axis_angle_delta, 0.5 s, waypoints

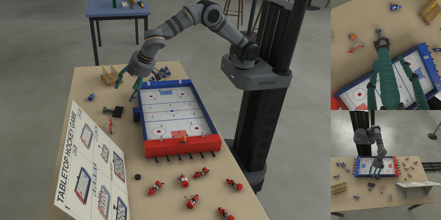R 680 157 132, 38 -29 -88, 20 -90 38, 87. Base. Camera 723 1236 739, -16 -82 -55, -98 19 1

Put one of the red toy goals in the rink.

position: 10.0 9.9 -6.3; rotation: 0.64 0.03 0.77 18.4
